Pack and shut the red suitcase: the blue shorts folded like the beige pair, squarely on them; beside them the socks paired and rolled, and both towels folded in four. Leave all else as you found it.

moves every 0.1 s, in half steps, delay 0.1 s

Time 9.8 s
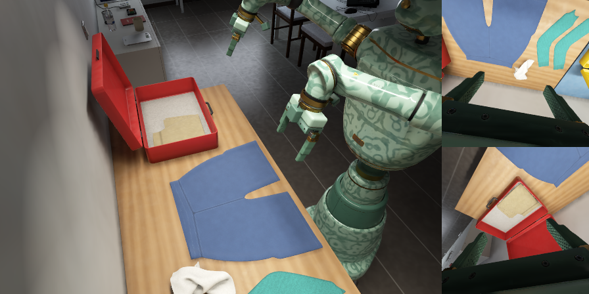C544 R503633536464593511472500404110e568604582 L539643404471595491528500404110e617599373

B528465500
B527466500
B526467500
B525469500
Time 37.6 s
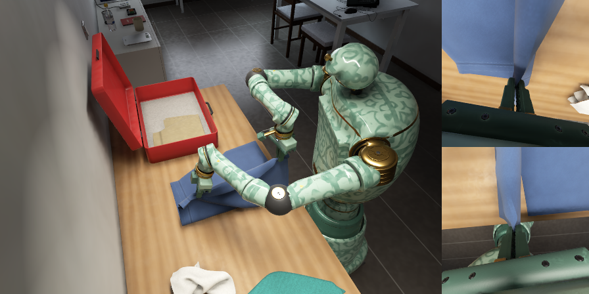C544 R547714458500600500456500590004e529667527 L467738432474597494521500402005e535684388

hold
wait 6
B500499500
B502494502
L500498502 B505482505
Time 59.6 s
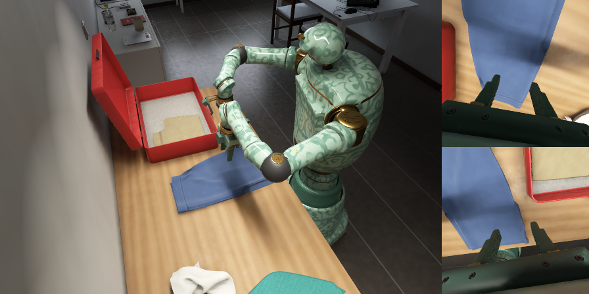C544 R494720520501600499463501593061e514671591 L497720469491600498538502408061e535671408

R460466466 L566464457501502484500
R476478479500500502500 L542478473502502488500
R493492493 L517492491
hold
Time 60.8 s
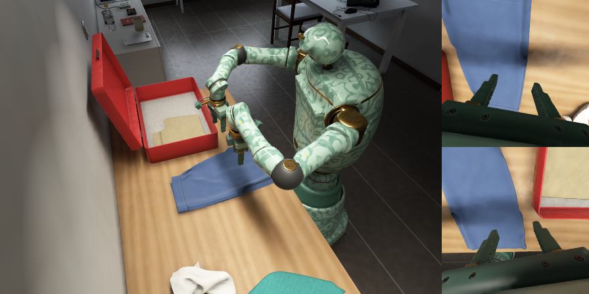C544 R487717513500600500447500585064e512666581 L507717462500600500518500402064e541668399

R504516497500470500503 L500518500500534500503
R501516496500468500500 L498518500500532502500
R501516496500468500504 L498516498500532502500
R503518495498470500500 L500516498498532500500
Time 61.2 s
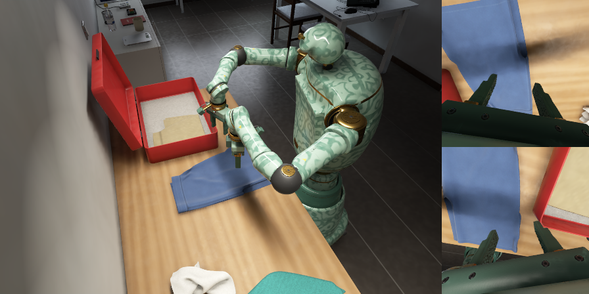C544 R488721512500600501428500570068e511667580 L507721462500600501493501400067e541674399

R504518497498470500500 L500516500498532500503
R502516498500470500500 L500516500500534502500
R502516498500470500503 L500518498500532502500
R503516495500468500500 L500518498500532500500
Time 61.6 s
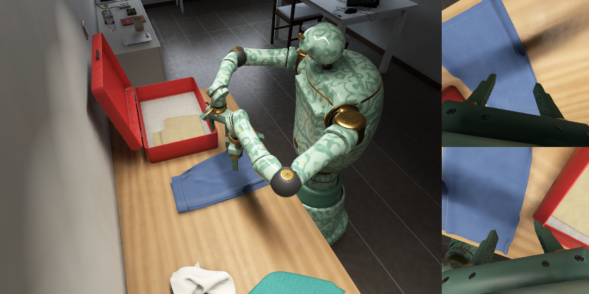C544 R488725511500600500414500552071e511668580 L507725462500600500469500405070e541678399

R503516495500468500500 L500516500500532500503e503528504
R501516496500470500500 L498516500500532500500
R503518495500470500504 L500518500500534500500
R503516495500470500500 L500516498500534502500
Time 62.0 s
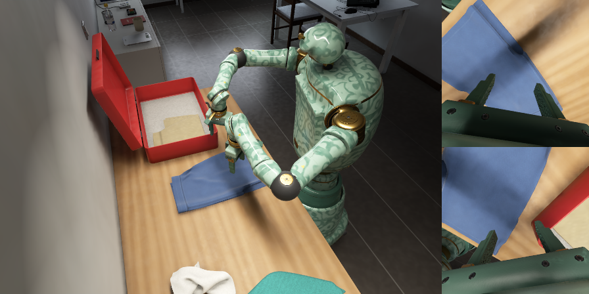C544 R488728510500600500405500530075e511669579 L506729462500600500447500415073e542683400

R503516495500468500500 L500516500500532502503
R504516497500470500500 L500516500500532500500
R502516498498470500500 L500518500500532500500
R502516498498468500500 L500518500500532502500
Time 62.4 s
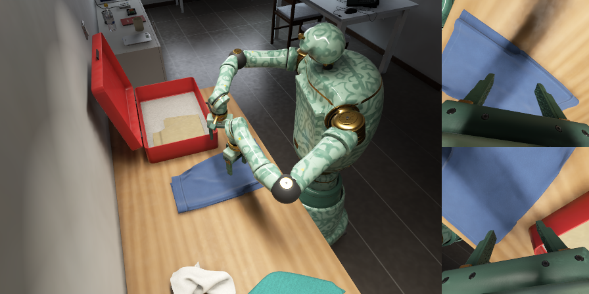C544 R489732510500600500400500507075e511670578 L506732462500600500427501431076e543688400

R501516496500470500504 L498516500500532502503
R503516495500470500500 L500516498500534500500e505526505
R503518495500470500500 L500516498498534500500e505526507
R504518497500468500500 L500516500500532502500
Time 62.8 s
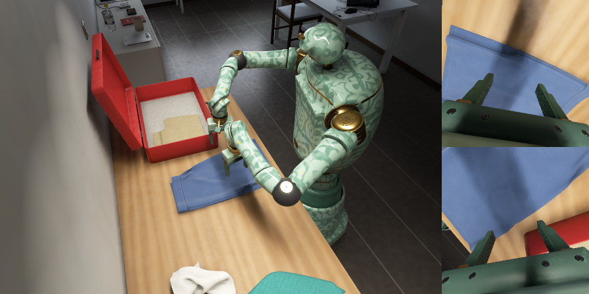C544 R489736509500600500401500484079e511671577 L506736461501600500412501452079e544693401

R502520498500470500500 L500520500500530502500
R502536500500482500500e502526500 L500538498500518500500
R500554502500494500505 L500554500500506500504
R499562504 L500562502
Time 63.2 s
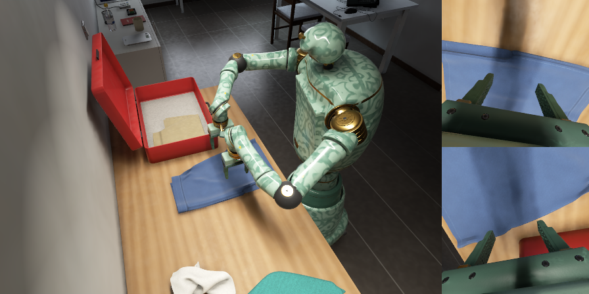C544 R489743508500600500406501467079e511673576 L505743461501600500405501468079e546698402

R500564502 L500564502
R501564504498502502497 L500564500
R501560504 L500560500
R500542502 L502544500
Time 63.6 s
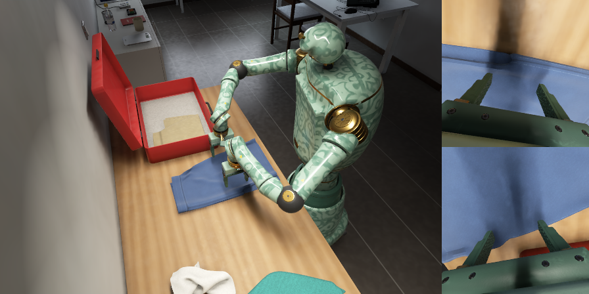C544 R489757509500600500405500468081e512682575 L505757461501600500405501468083e549707405

R500524500 L502524500e511522506
R502514500 L502514500500500502503
R502514500 L500514502
R500514500 L500514500500500500494
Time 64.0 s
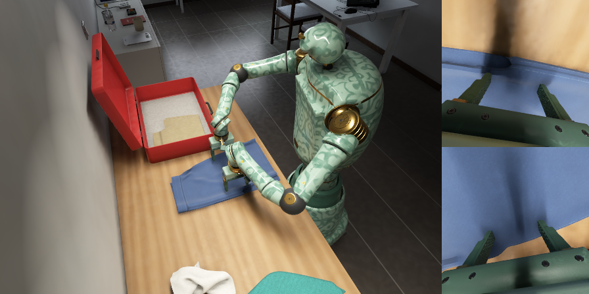C544 R489763509500600500405500468081e513686574 L505763461500600500405500468086e552712406

R500514502 L502514500
hold
L500502500
hold
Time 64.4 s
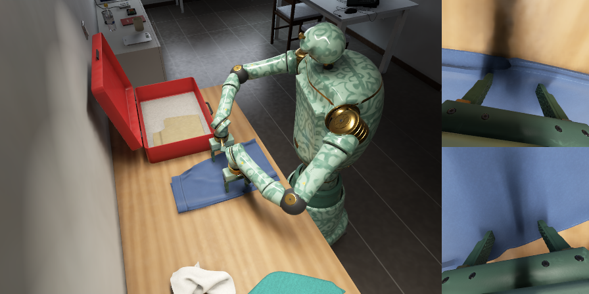C544 R489764509500600500405500468081e513688574 L506765461500600500405500468080e553713407

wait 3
L500502500
L500506500
hold
hold
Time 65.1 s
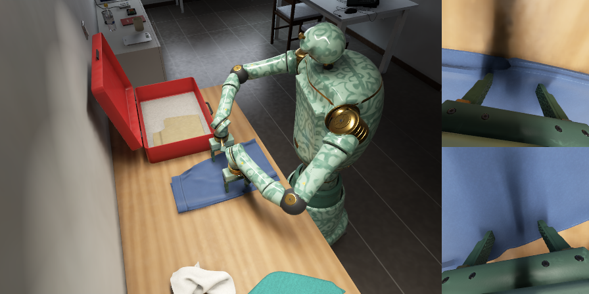C544 R489764509500600500405499468081e513688574 L505766461500600500405500468080e553714407

hold
R502504500500500500494 L500504500500500500495
hold
hold
L502504500500500500497
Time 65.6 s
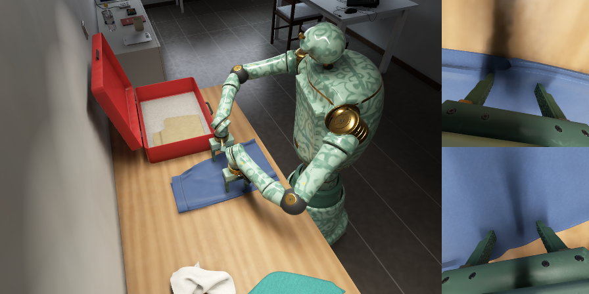C544 R489764509500600500405499468075e513688574 L505766461500600500405500468075e553714407

hold
hold
R500504502500500500494 L502504500500500498497
hold
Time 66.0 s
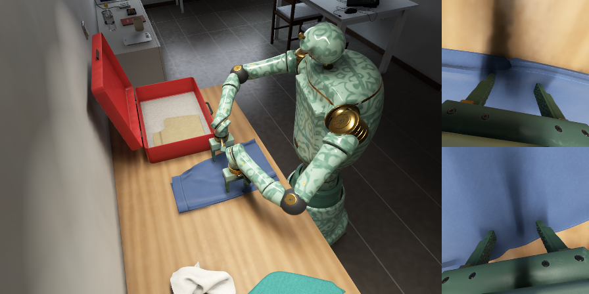C544 R489764509500600500405499468075e513688574 L505766461499600500405500468072e553714407

L500504500500500500497
hold
hold
R500506500502500500494 L502504500500500500496
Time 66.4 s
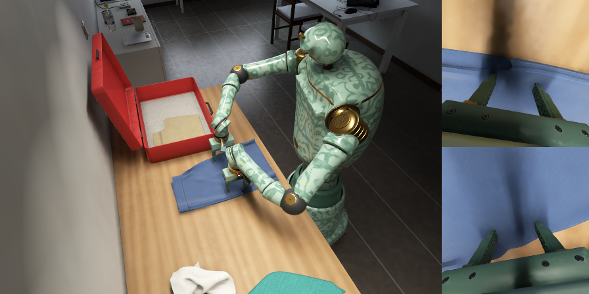C544 R489764509500600500405499468069e513688574 L505766461500600500405500468067e553714407

hold
hold
R500504502500498500494 L500504500500500498494
hold
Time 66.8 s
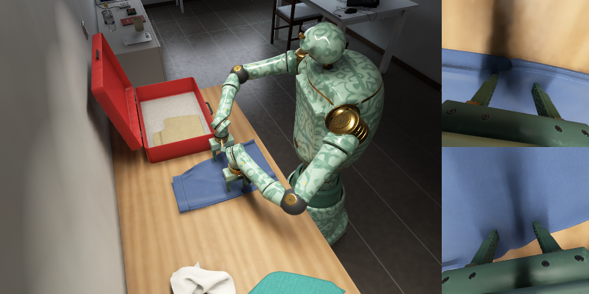C544 R489764509500600500405500468064e513688574 L505766461499600501405500468063e553714407

R502504502500500500500
hold
R500506500500500500494 L502504500500500500494
hold
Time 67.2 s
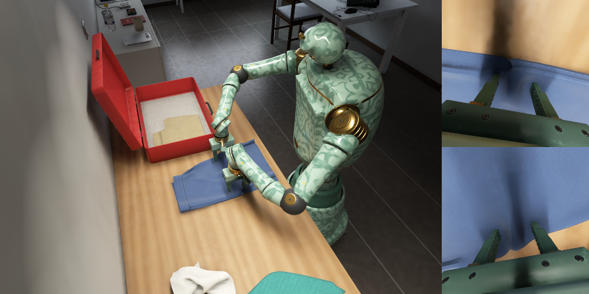C544 R489764509500600500405500467058e513687574 L505766461500600500405500468057e553714407

R500504502
hold
R500504502500500500494 L502504500500500500494
hold
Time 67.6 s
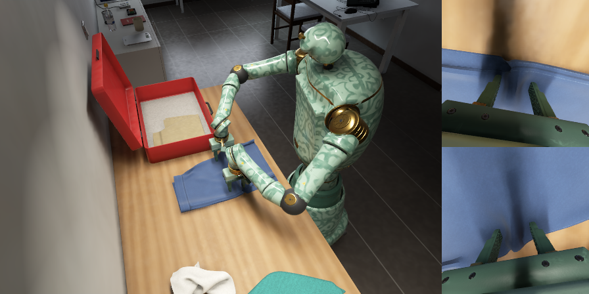C544 R489764509500600500405500467046e513687574 L505766461500600501405500468046e553714407

hold
hold
R500504500500500500494 L500504500500500498494
hold
hold
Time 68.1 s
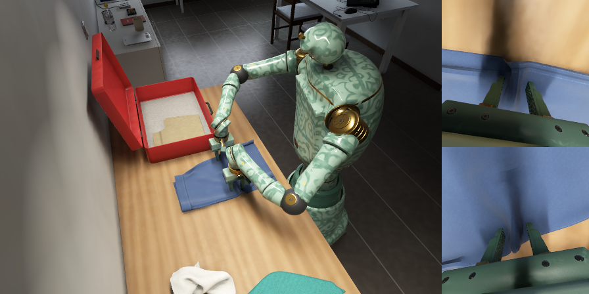C544 R489764509500600500405500467041e513688574 L505766461500600501405500468040e553714407

hold
R502504502500500500494 L502504500500500500494
hold
hold
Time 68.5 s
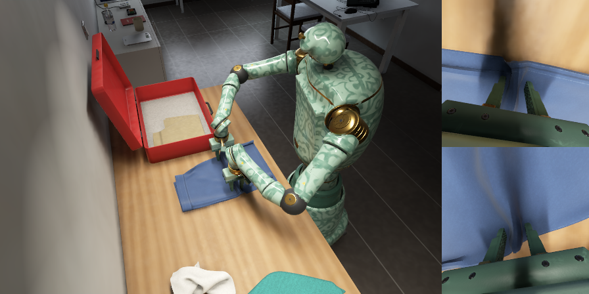C544 R489764509500600500405499467035e513688574 L505766461500600501405500467035e553714407

R500506500502500500497
R500506500502500500494 L502504500500500500494
hold
hold
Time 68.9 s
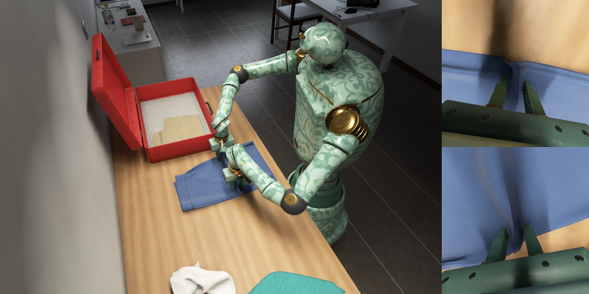C544 R489764509500600500405500467030e513687574 L505766461499600501405500467029e553714407

hold
R502504502500500500493 L500504500500500498494
hold
L500504500500500500497
hold
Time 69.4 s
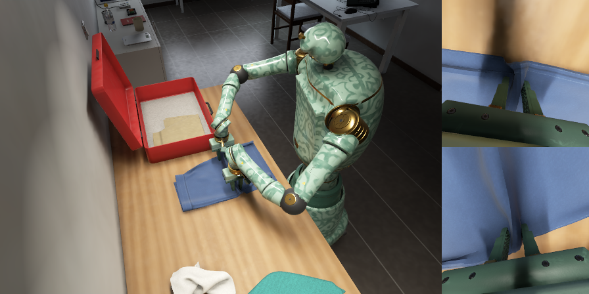C544 R489764509499600500405499467023e513687574 L505766461500600500405500467021e553714407

R500504502500500498494 L502504500500500500496
hold
hold
hold
R500504502500500500494 L500504498500500500494
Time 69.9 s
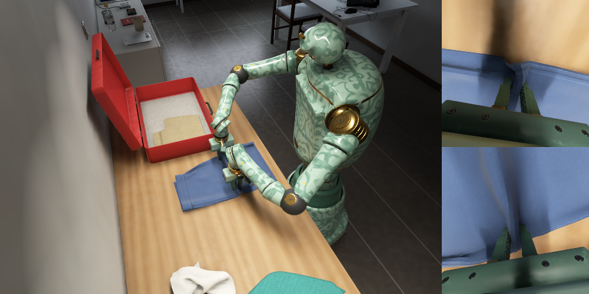C544 R489764509500600500405500467018e513688574 L505766461500600501405500467018e553714407

hold
L500504500498500500497
hold
R502504502500500500494 L500504500500500498496
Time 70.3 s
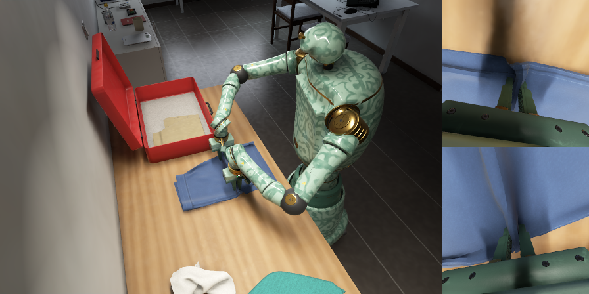C544 R489764509500600500405500467014e513688574 L505766461500600500406500467012e553714407

hold
L500504498500500500500
hold
R500506500502500500494 L502504500500500500495
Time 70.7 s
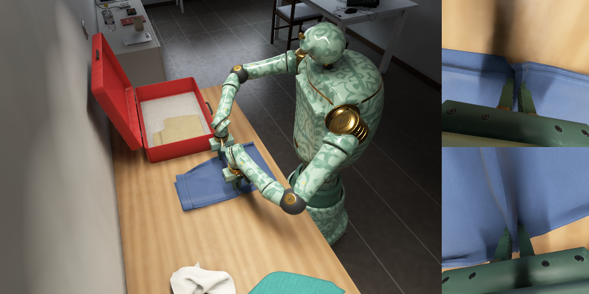C544 R489764509500600499405499467013e513688574 L505766461500600500406500467010e552713407

L500504500500500500495
R502504502
hold
L502504500
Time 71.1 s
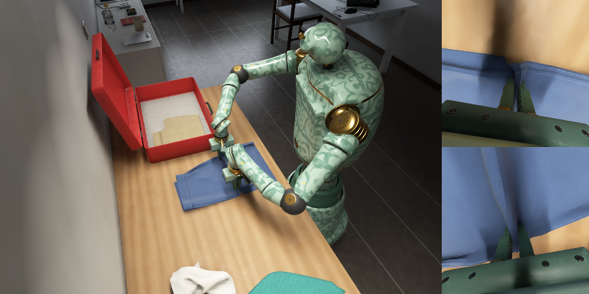C544 R489764509500600500405500467012e513687574 L505766461500600500406500467008e553713407

hold
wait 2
R500498502 L502498500
R500492502 L502490500
R502486500 L500484500
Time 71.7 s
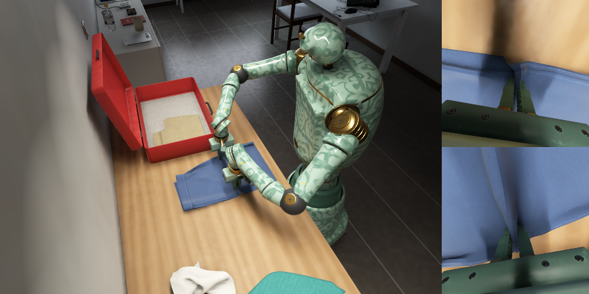C544 R489764509500600500405500467012e513687574 L505765461500600500405500467008e553713407

R502482500 L500482500
R500482500 L502484500
R500484500 L502484500
R502484500 L500482500
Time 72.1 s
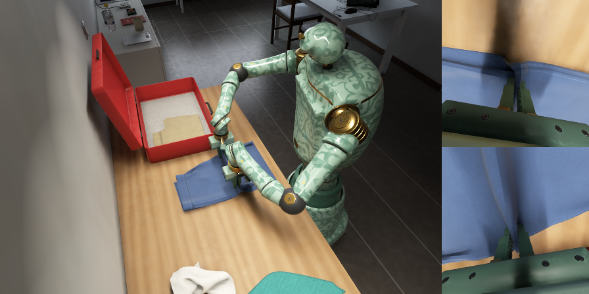C544 R489761509500600500405500467012e512685574 L506762461500600500406500467008e552712406

R502480500 L500480500
R500472502 L502472500
R500464502 L502462500
R500460500 L502458500
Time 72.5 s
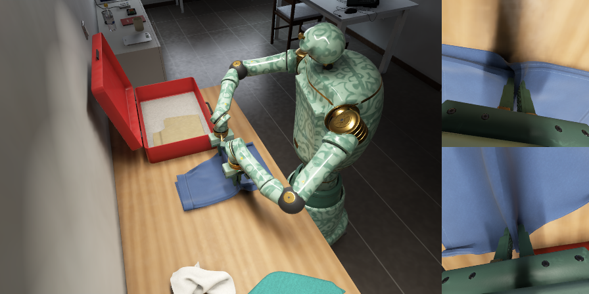C544 R489756509500600500405500467012e512683575 L505756461500600500406500467008e550709405

R500458500 L502458500
R502460500 L502458500
R502458500 L500458502
R500460502 L500458502
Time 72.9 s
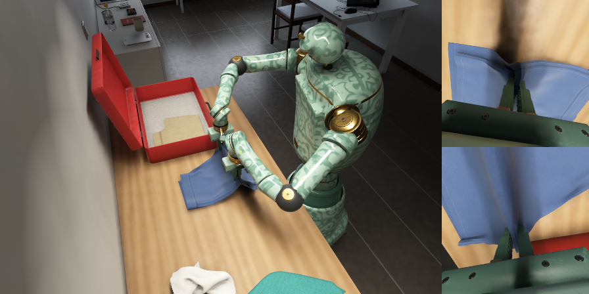C544 R489747509500600500405500467012e511677576 L505747461500600500406500467008e548703403

R500458500 L502456500
R502460500 L502458500
R500462500 L502460500500502498500e490478500
R500476500 L502476500
